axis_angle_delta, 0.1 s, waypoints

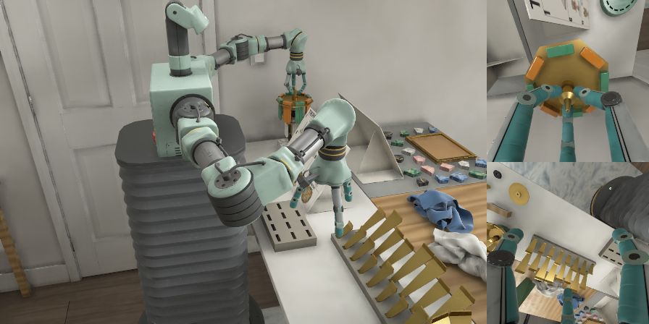R 336 -451 372, 0 0 -100, 0 100 0, 142, tips 0 -82 147, 71 41 147, -71 41 147. L 542 564 304, -1 0 -100, -92 -40 1, 21, tips 0 18 146, 17 -9 146, -16 -9 146. Base. Camera 17 -1238 969, 13 86 -49, 99 -16 -3

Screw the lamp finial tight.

right position: 0.0 0.0 0.0; rotation: -0.26 0.94 0.24 0.2; index: 0.0 0.0 0.0
left position: 0.0 0.0 0.1; rotation: -0.06 -0.05 -1.00 6.2; gripper: 0.7; thumb: 0.0 -1.4 -0.6; index: -1.7 0.9 -0.9; middle: 1.5 0.9 -0.8
base: 0.0 0.0 0.0
